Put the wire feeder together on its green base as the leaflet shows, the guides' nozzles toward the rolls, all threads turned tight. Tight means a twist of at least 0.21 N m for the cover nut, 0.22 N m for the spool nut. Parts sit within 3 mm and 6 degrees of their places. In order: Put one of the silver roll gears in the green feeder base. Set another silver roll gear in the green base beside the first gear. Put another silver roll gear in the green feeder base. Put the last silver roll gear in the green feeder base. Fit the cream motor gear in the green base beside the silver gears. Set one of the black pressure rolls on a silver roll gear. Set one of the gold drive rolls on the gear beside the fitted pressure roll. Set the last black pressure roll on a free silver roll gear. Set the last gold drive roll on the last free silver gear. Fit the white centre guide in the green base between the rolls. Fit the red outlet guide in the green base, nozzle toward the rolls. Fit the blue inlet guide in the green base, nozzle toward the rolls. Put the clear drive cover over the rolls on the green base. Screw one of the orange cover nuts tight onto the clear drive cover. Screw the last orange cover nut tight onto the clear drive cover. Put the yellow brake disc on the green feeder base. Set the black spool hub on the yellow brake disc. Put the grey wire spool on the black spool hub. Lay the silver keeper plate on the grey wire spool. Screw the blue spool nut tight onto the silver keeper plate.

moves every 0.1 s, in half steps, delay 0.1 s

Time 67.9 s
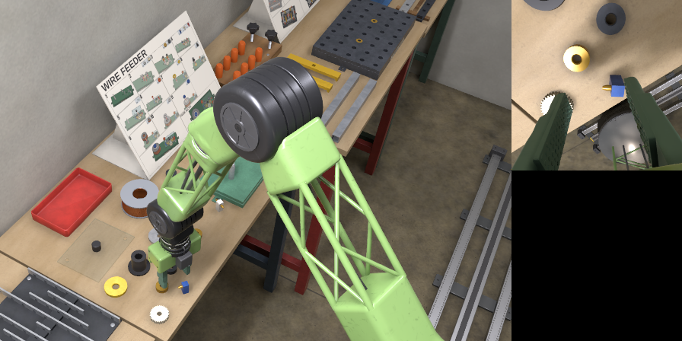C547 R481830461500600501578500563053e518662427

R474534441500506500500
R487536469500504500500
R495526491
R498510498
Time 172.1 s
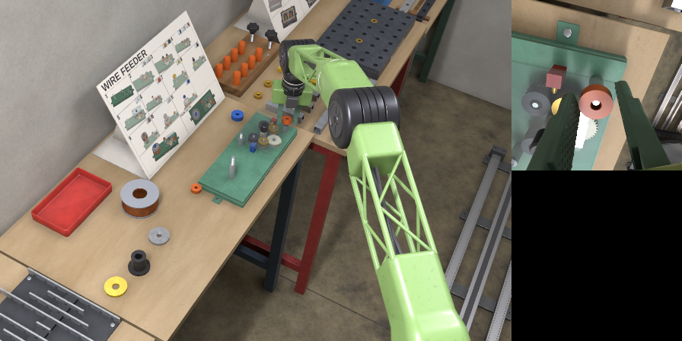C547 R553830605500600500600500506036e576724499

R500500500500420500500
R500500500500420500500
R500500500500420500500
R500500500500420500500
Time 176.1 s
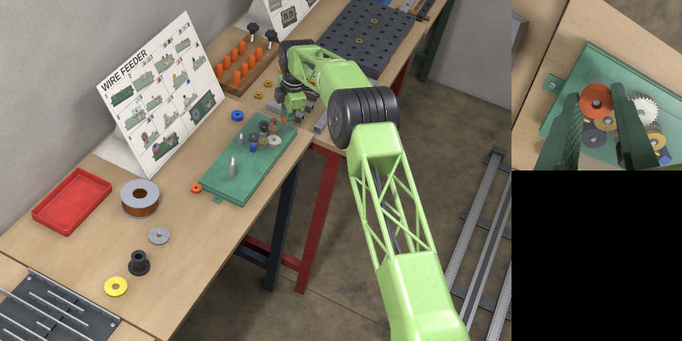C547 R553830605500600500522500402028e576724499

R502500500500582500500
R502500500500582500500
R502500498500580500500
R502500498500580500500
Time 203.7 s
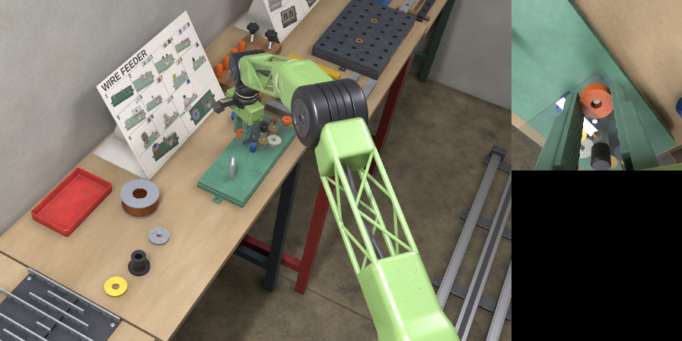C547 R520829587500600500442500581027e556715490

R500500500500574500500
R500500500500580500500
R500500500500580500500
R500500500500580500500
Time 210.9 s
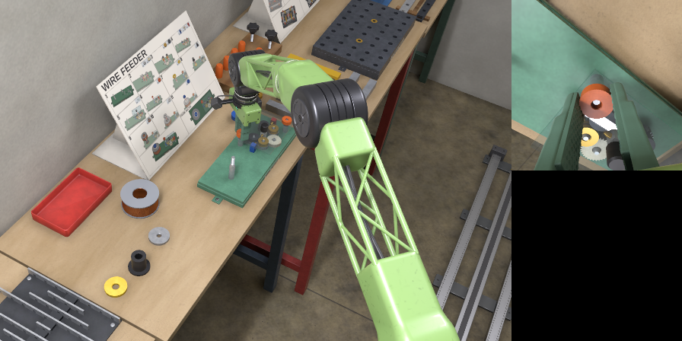C547 R520830587500600500464500593027e556715490

R500500500500580500500
R500500500500580500500
R500500500500580500500
R500500500500580500500
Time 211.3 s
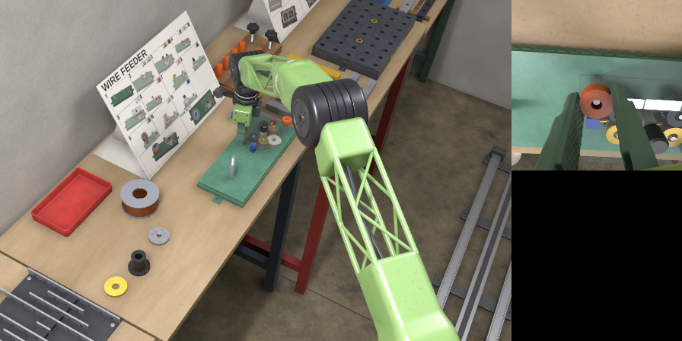C547 R520830587500600500524500597027e556715490

R500500500500580500500
R500500500500580500500
R500500500500580500500
R500500500500580500500
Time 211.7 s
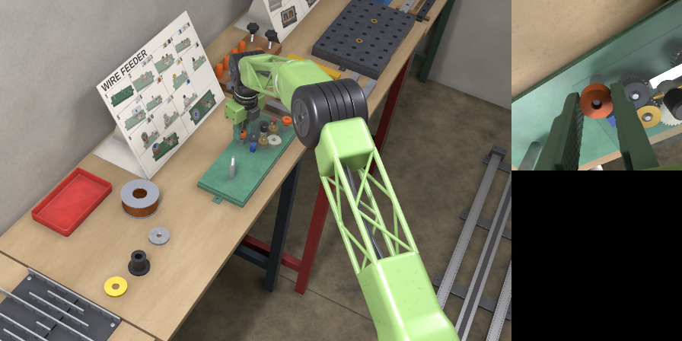C547 R520830587500600500576500565027e556715490

R500500500500582500500
R500500500500582500500
R500500500500580500500
R500500500500580500500
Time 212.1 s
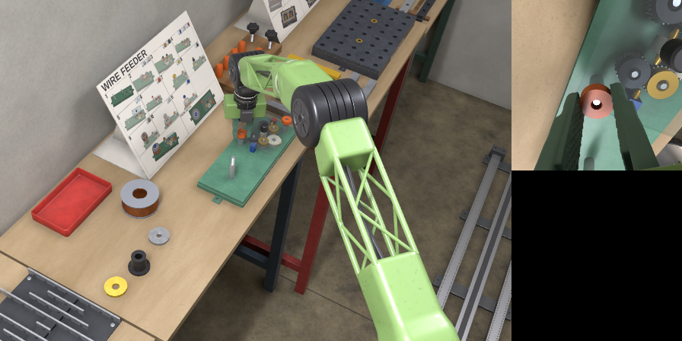C547 R520830587500600500600500509027e556715490

R500500500500580500500
R500500500500580500500
R500500500500580500500
R500500500500580500500
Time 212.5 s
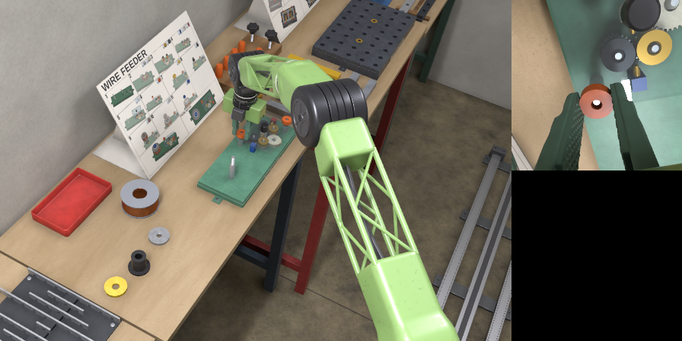C547 R520830587500600500587500450027e556715490

R500500500500580500500
R500500500500580500500
R500500500500580500500
R500500500500582500500
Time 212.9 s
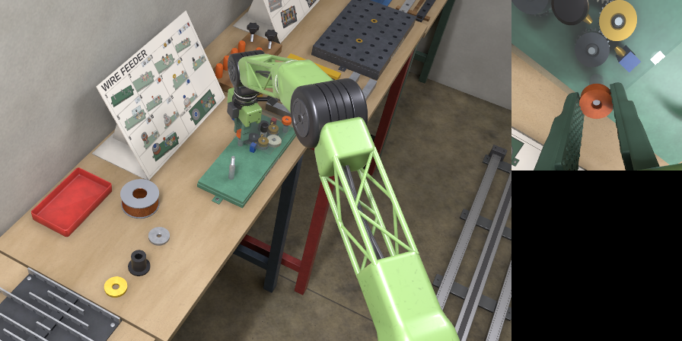C547 R520830587500600500542500409027e556715490

R500500500500582500500
R500500500500580500500
R500500500500580500500
R500500500500580500500
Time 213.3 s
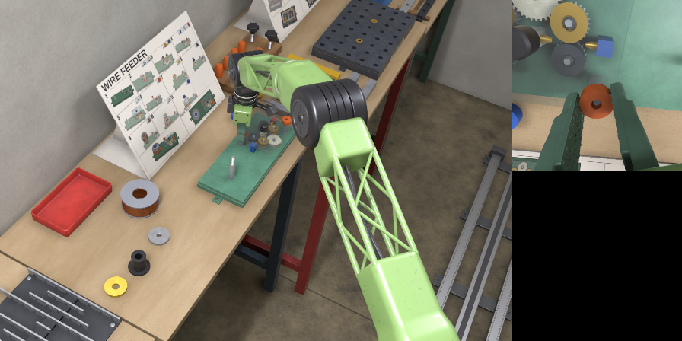C547 R520830587500600500482500402027e556715490

R500500500500580500500
R500500500500576500500
R500500500500566500500
R500500500500546500510
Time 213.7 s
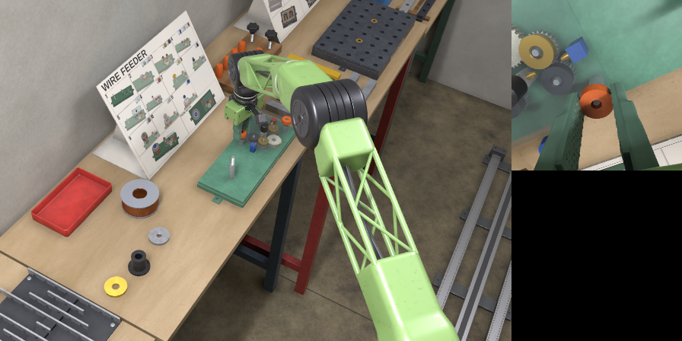C547 R520830587500600500429500429027e556715490

R500500500500520500509
R500500500500494500500
R500500500500468500500
R500500500500446500500
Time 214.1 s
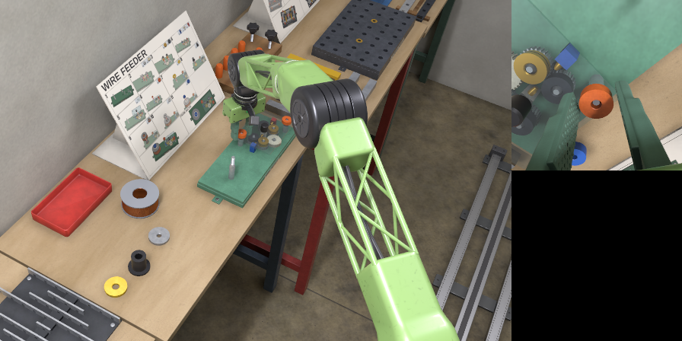C547 R520830587500600500418500443036e556715490

R500500500500430500500
R500500500500422500500
R500500500500420500500
R500500498500420500500
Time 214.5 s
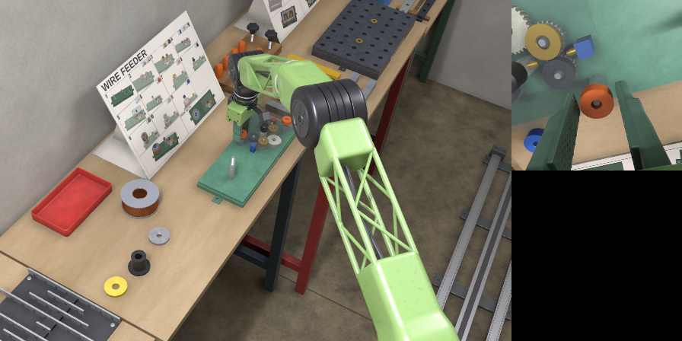C547 R520830587500600500455500411036e556715490

R500500498500420500500
R500500500500420500500
R500500500500418500500
R500500500500418500500
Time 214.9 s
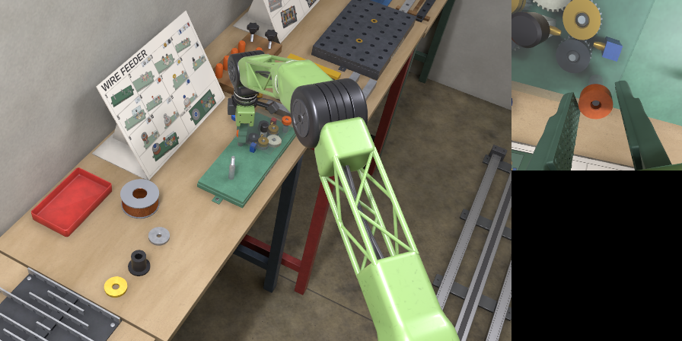C547 R520830587500600500515500401036e556715490

R500500500500420500500
R500500500500420500500
R500500500500420500500
R500498500500420500500
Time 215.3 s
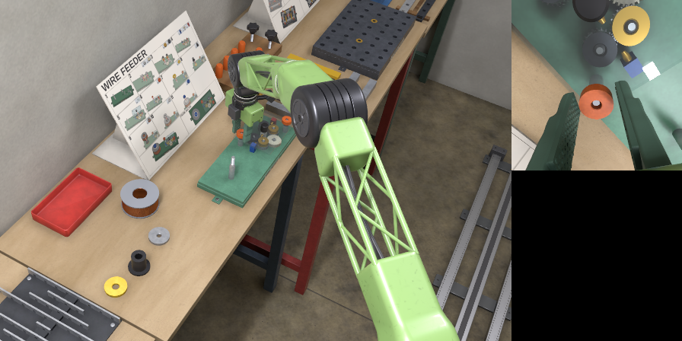C547 R520830587500600500570500428036e556715490

R502500500500420500500
R502500500500420500500
R500500500500420500500
R500500500500420500500
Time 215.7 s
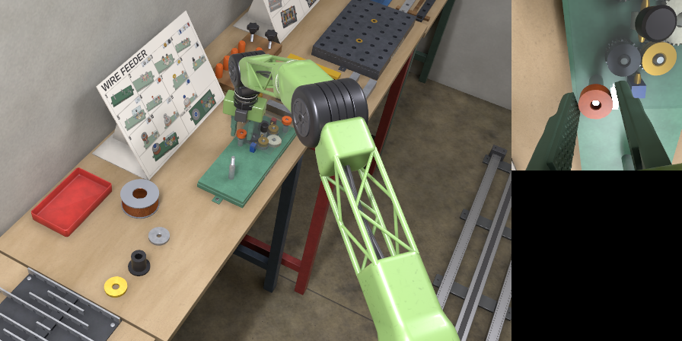C547 R520830587500600500598500481036e556715490

R500500500500420500500
R500500500500420498500
R500500500500420498500
R500500500500420500500
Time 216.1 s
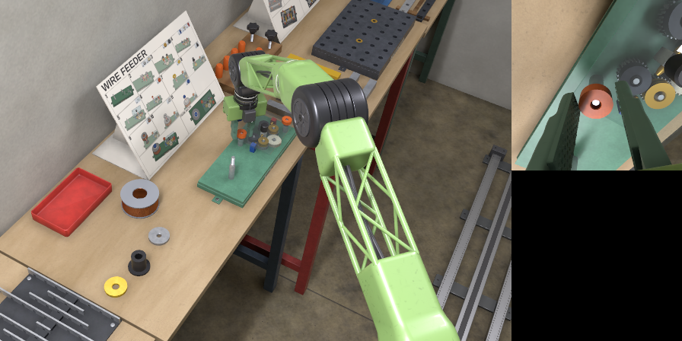C547 R520830587500600500591500541036e556715490

R502500500500420500500
R500500500500420500500
R500500500500420500500
R500500500500420500500
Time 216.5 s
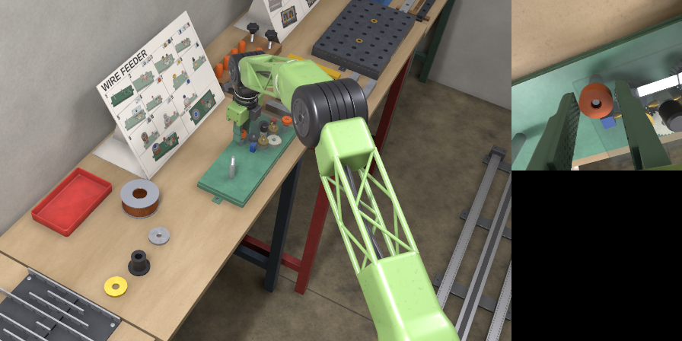C547 R520830587500600500550500586036e556715490

R500500500500420500500
R500500500500420500500
R500500500500420500500
R500500502500420500500
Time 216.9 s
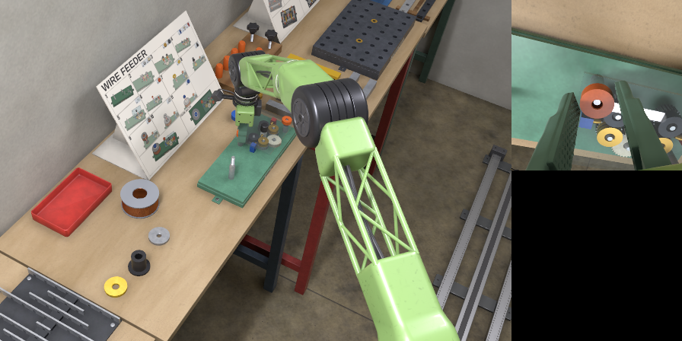C547 R520830587500600500491500600036e556715490

R500500502500428500500
R500500500500440500481
R500500500500464500500
hold
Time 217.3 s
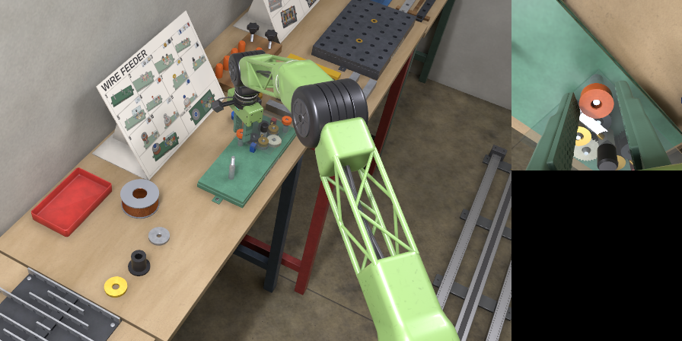C547 R520830587500600500441500581033e556715490

hold
R500500500500524500500
R500500500500548500500
R500500500500566500500
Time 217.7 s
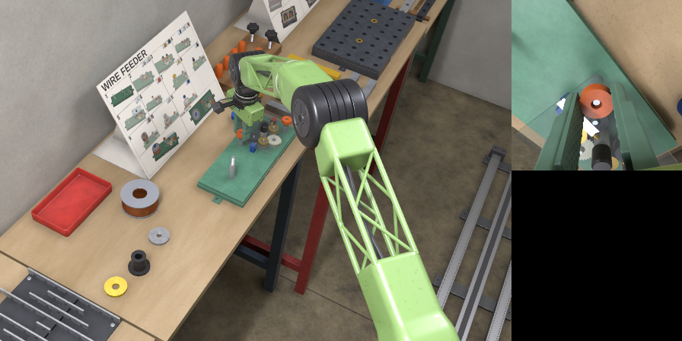C547 R520830587500600500443500582027e556715490

R500500500500576500500
R500500500500580500500
R500500500500580500500
R500500500500578500500
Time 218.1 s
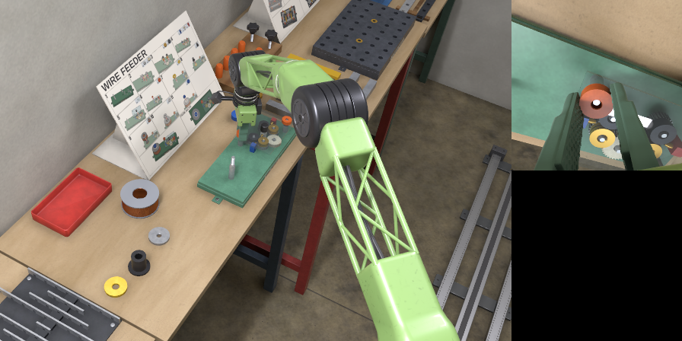C547 R520830587500600500494500600027e556715490

R500500500500562500500
R500500500500476500500
hold
hold
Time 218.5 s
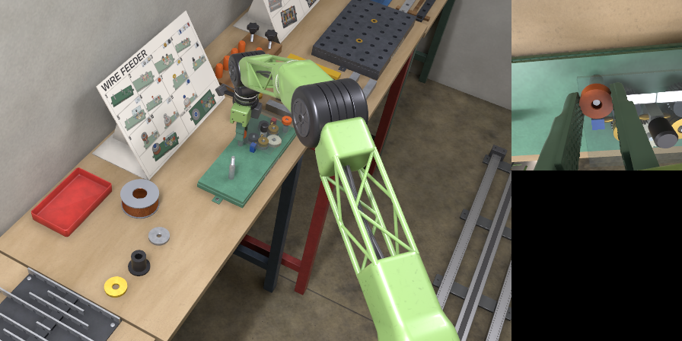C547 R520830587500600500523500597027e556715490

hold
hold
R500500500500508500500
R500500500500514500500
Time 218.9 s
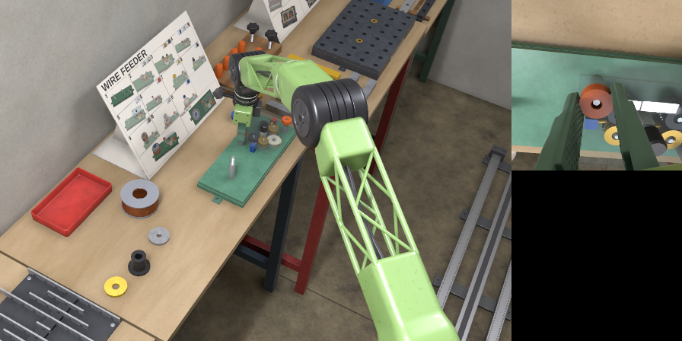C547 R520830587500600500513500599027e556715490

R500500500500510500500
R500500500500504500500
hold
hold
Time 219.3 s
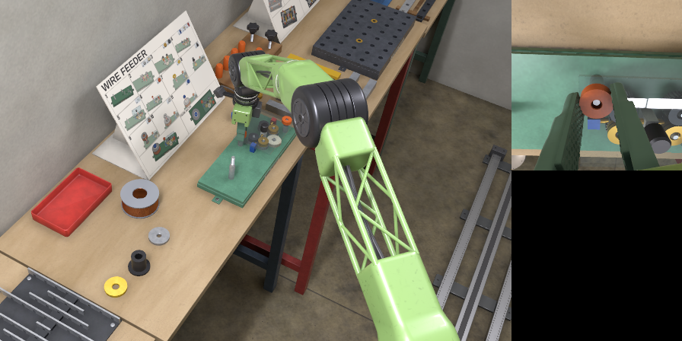C547 R520830587500600500520500598027e556715490

R500500500500508500500
R500500500500514500500
R500500500500510500500
R500500500500504500500
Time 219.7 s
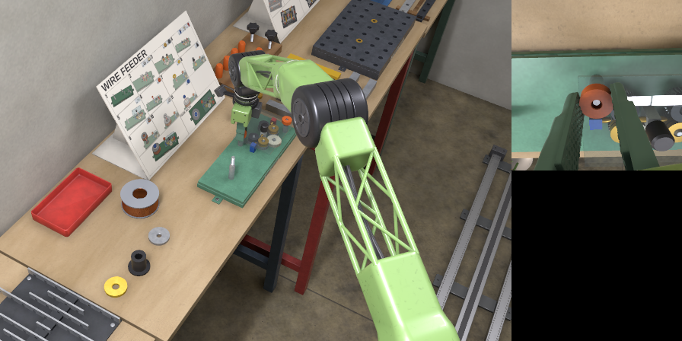C547 R520830587500600500526500597027e556715490

hold
hold
R500500500500508500500
R500500500500514500500
R500500500500510500500
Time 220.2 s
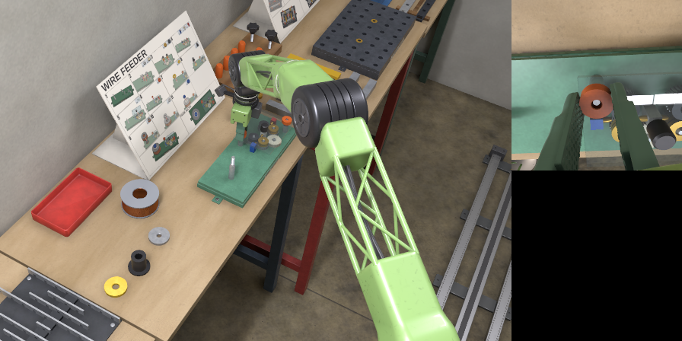C547 R520830587500600500529500596027e556715490

hold
hold
R500500500500508500500
R500500500500514500500
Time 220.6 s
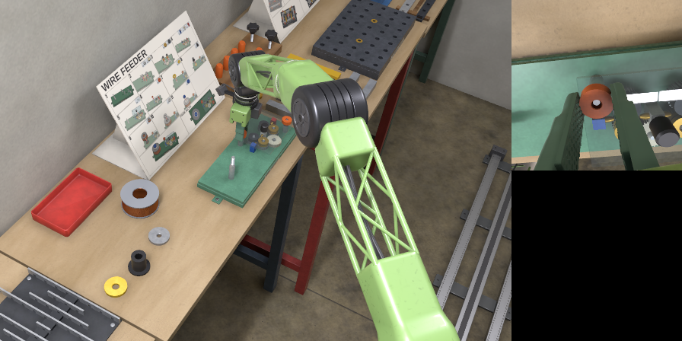C547 R520830587500600500534500594027e556715490

R500500500500510500500
R500500500500504500500
hold
hold
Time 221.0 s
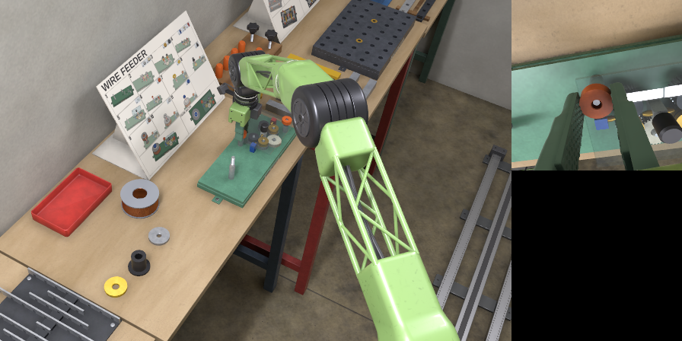C547 R520830587500600500540500592027e556715490

R500500500500508500500
R500500500500514500500
R500500500500510500500
R500500500500504500500
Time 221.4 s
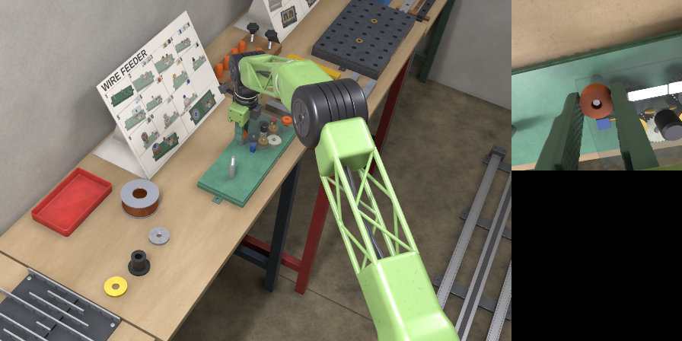C547 R520830587500600500546500589027e556715490

hold
hold
R500500500500524500500
R500500500500548500500
R500500500500564500500
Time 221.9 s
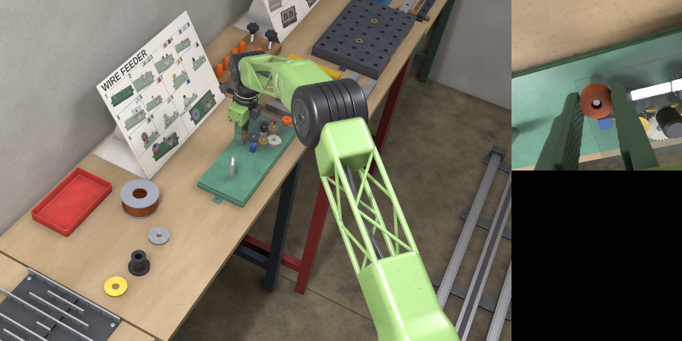C547 R520830587500600500553500585027e556715490

R500500500500574500500
R500500500500580500500
R500500500500580500500
R500500500500580500500
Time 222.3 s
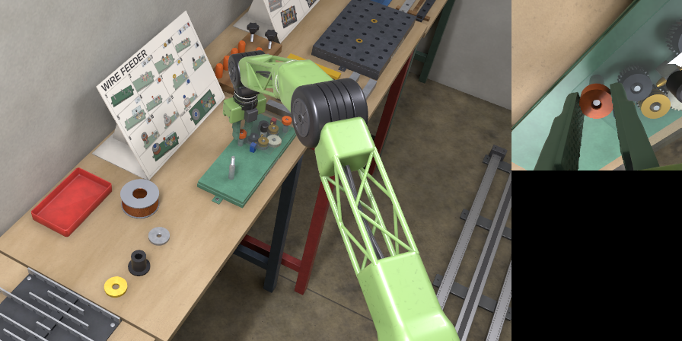C547 R520830587500600500589500545027e556715490

R500500500500580500500
R500500500500578502500
R500500500500578502500
R500500500500580502500
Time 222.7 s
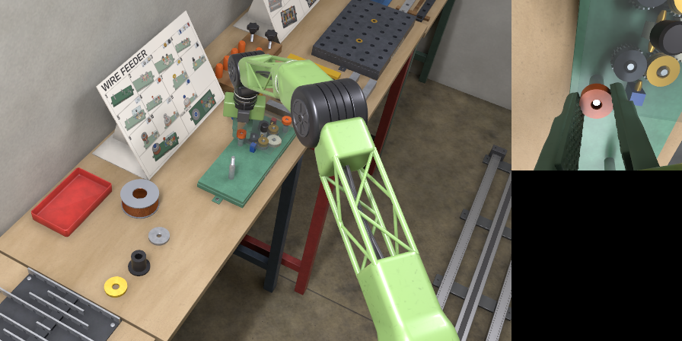C547 R520830587500600500599500487027e556715490

R500500500500580502500
R500500500500580502500
R500500500500580502500
R500500500500576502500
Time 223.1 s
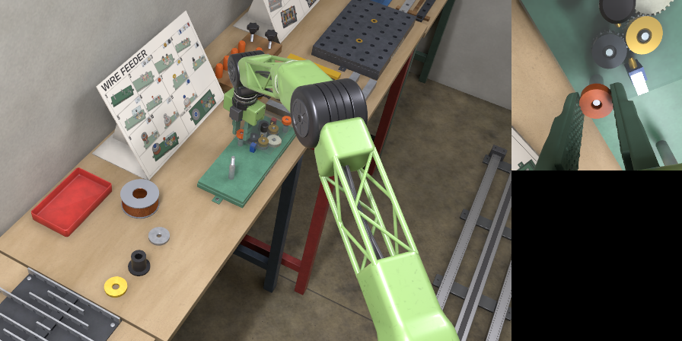C547 R520830587500600500574500432027e556715490

R500500500500562502500
R500500500500548500500
R500500500500532500500
R500500500500518500500
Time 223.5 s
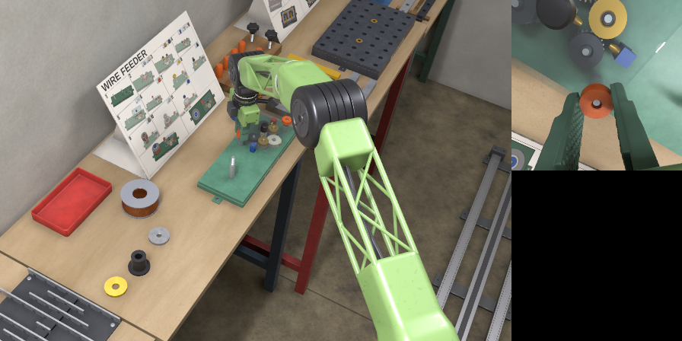C547 R520830587500600500534500406027e556715490

R500500500500514500500
R500500500500514500500
R500500500500514500500
R500500500500516500500
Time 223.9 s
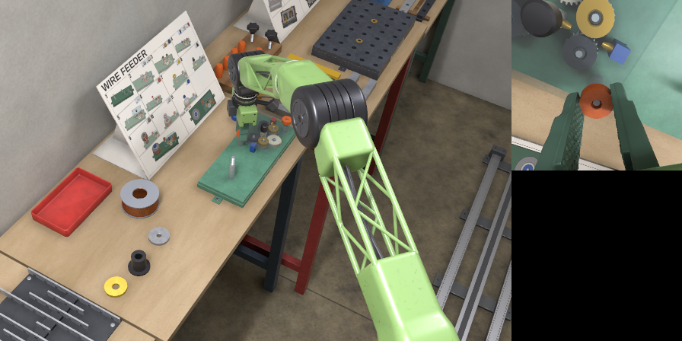C547 R520830587500600500522500402027e556715490

R500500500500526500500
R500500500500534500500
R500500500500530500500
R500500500500492500500
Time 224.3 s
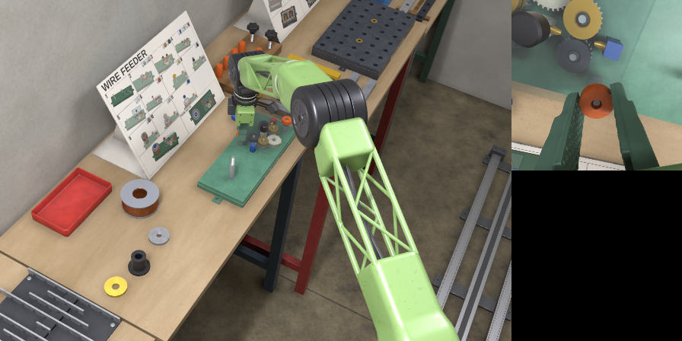C547 R520830587500600500504500400027e556715490

hold
hold
hold
hold
R500500500500506500500
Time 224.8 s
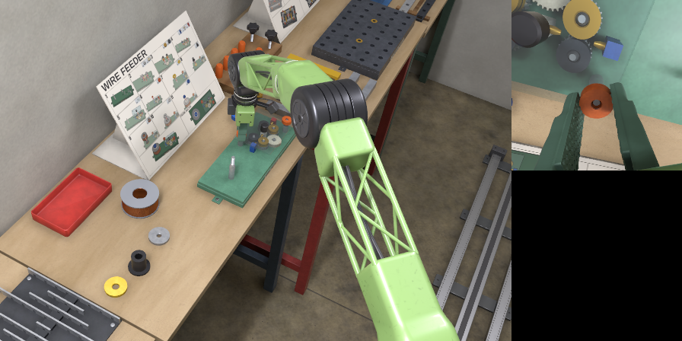C547 R520830587500600500507500400027e556715490

R500500500500514500500
R500500500500512500500
hold
hold
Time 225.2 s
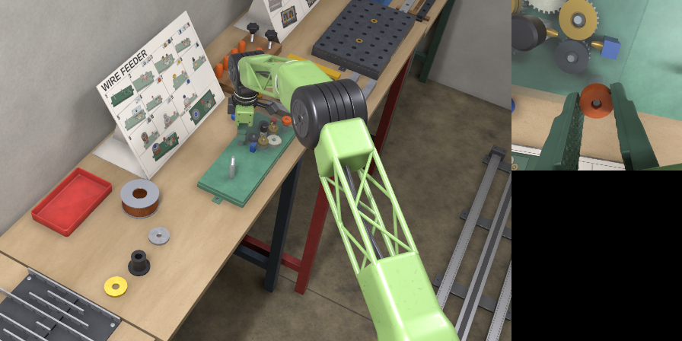C547 R520830587500600500501500400027e556715490

R500500500500502500510
R500500500500502500509
hold
hold
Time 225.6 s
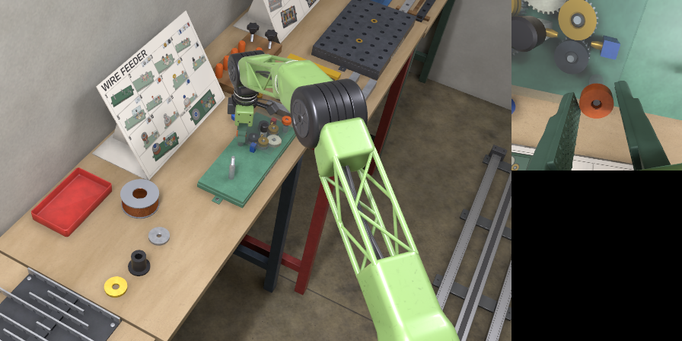C547 R520830587500600500501500400036e556715490

hold
hold
R500482498
R497464494500500500528
R481446470
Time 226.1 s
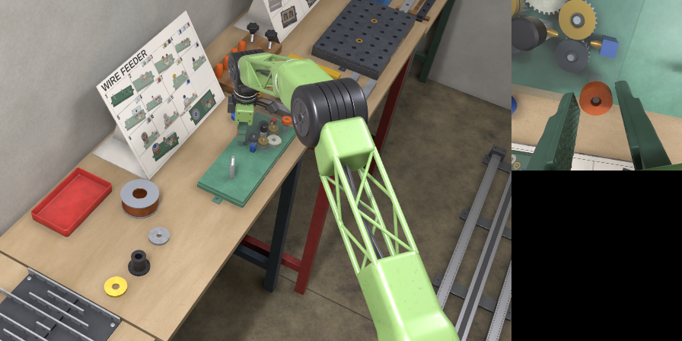C547 R520828587500600500500500400037e556714490

R463440444
R453440425500498500500
R450450417500496500500
R446474410
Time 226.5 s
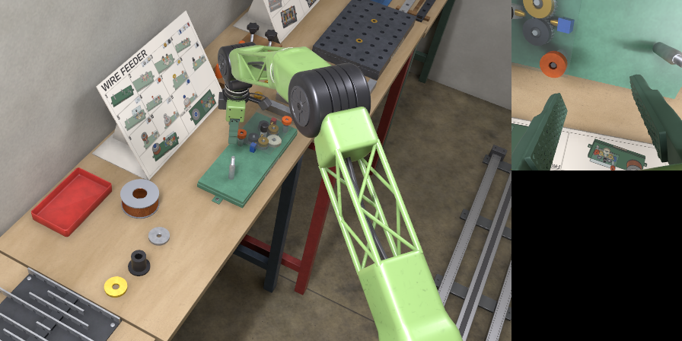C547 R512815574500600500501500400064e552699481

R443496406498498500500
R441510406498498500500
R441512406500496500500
R441514406
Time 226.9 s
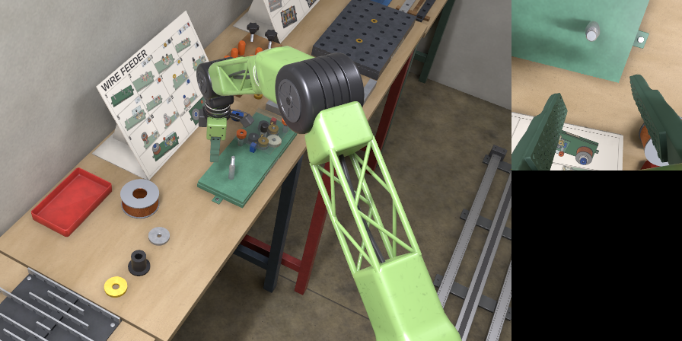C547 R500814553500600500503500400064e545686470

R441514406498498500500
R441516406498498500500
R441514406500496500500
R441514406
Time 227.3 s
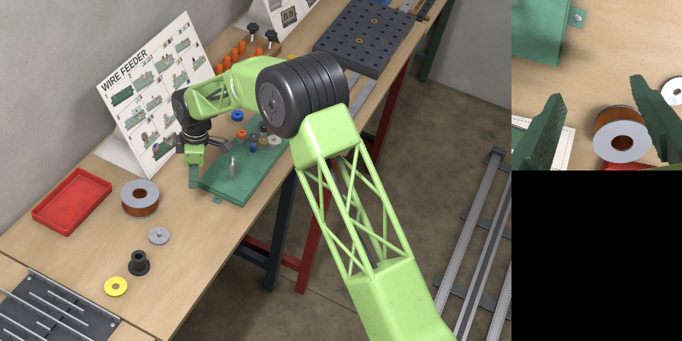C547 R487818532500600500506500400064e536679459

R443516406498498500500
R443514406498498500500
R441514406500496500500
R441514406
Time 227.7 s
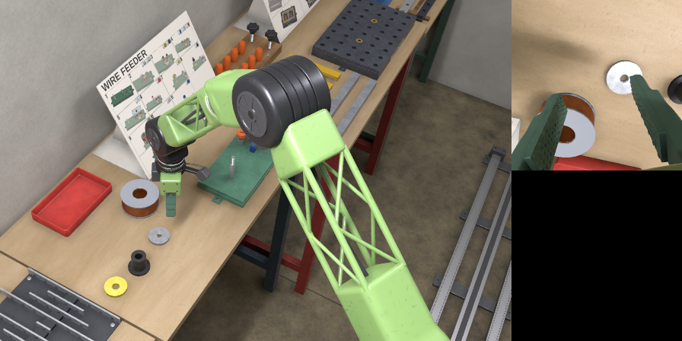C547 R475821511500600500508500400064e526675449

R441516406498498500500
R443514406498496500500
R441514406
R441514406500498500500
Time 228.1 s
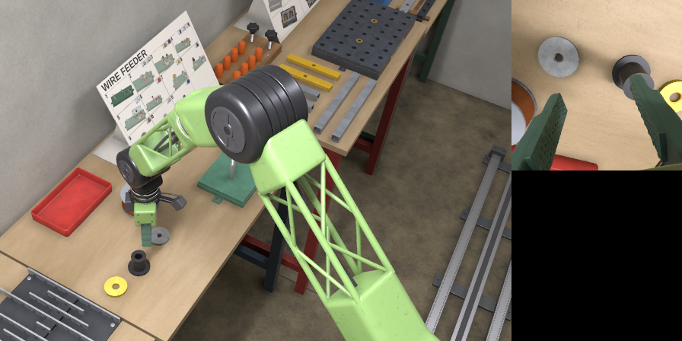C547 R462824489500600500510500401064e516673438

R443518408500498502500
R448532415500498502500
R455546427500498500500
R468554453
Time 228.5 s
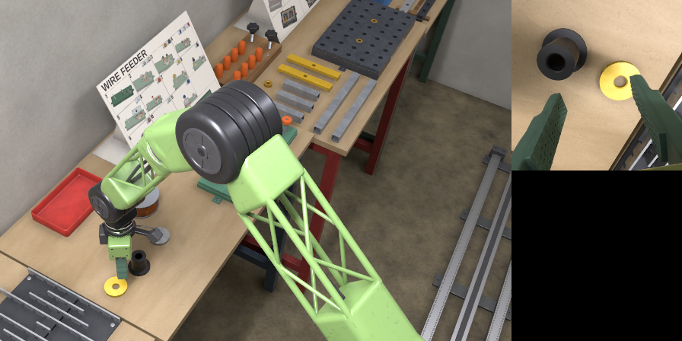C547 R451830470500600501512501401064e506673427

R486548477
R497528494
R498512498
hold
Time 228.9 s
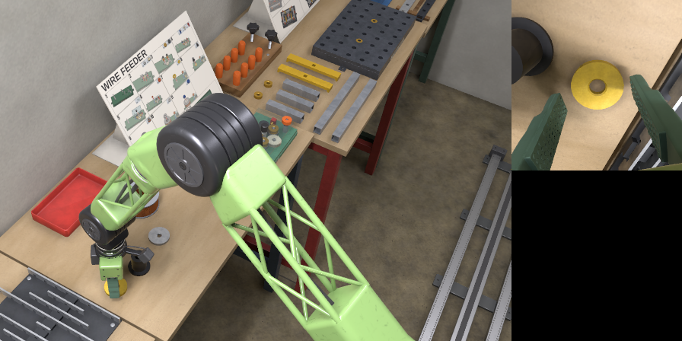C547 R448838465500600500512500401064e499679425

hold
hold
R502504500
R504510500
R504514500
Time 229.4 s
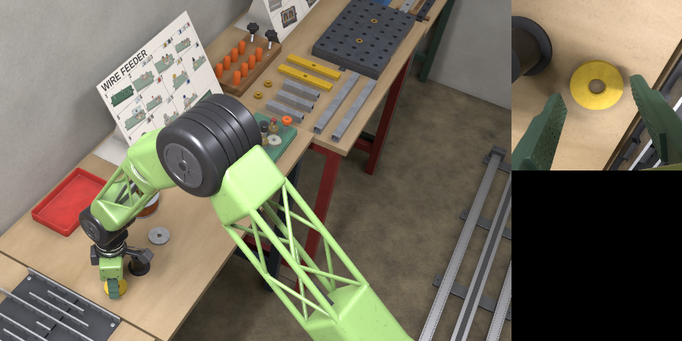C547 R448839465500600500512500401064e498679425

R502516500
R500514500
R500510500
hold
